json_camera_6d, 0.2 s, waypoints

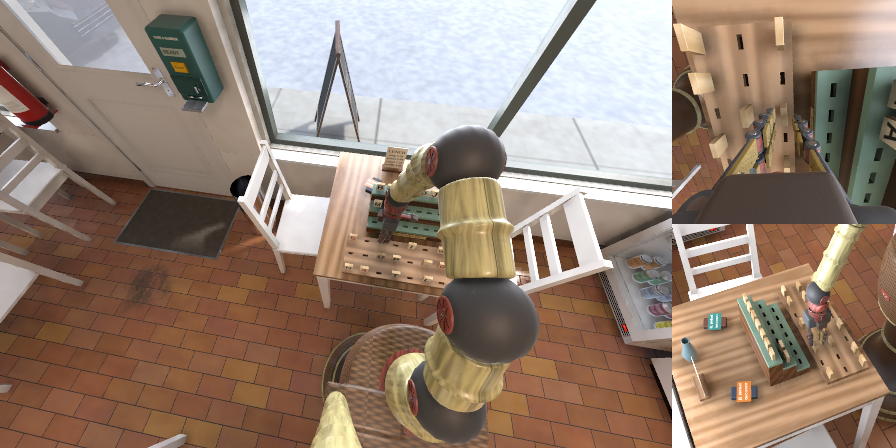R 203 50 1044, 0 51 86, 17 -85 51, 26. Base. Camera 1757, 0 -50 -86
{"arm": {"position": [0.203, 0.050, 1.044], "rotation": [-0.985, -0.150, 0.086, 0.173, -0.845, 0.505], "gripper": 0.026}, "base": [0.000, 0.000, 0.000]}

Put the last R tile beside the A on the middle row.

{"arm": {"position": [0.202, 0.056, 1.055], "rotation": [-0.985, -0.150, 0.086, 0.173, -0.846, 0.505], "gripper": 0.026}, "base": [0.000, 0.000, 0.000]}
